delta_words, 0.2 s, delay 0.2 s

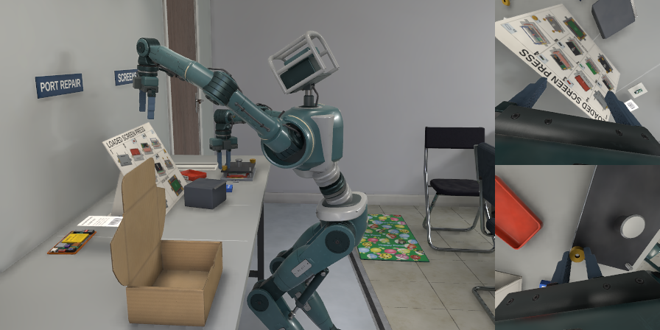R -104 444 1852, 0 100 -1, 91 0 42, 25. L -341 172 1508, -11 99 6, 42 10 -90, 110. Base. Camera 504, 0 23 97, 100 1 0

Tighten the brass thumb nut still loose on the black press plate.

R left 3 cw 22 open 15 L right 0 B500500500
